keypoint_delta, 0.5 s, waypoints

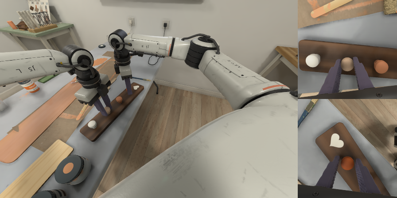R -114 394 423, 0 100 0, 28 0 -96, 42. L -202 394 277, 0 100 0, 29 0 96, 30. Base. Camera 438, 0 75 66, 100 0 0

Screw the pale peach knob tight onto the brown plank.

R500500500462500467538500533 L500499500504500455494501545 B500500500
